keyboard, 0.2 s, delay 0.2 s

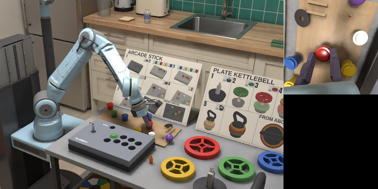R 34 864 1461, 42 91 -5, -12 0 -99, 33. Camera 912, 0 44 90, 100 -1 0

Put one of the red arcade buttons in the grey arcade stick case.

> a21 r18 s25 e4 x8
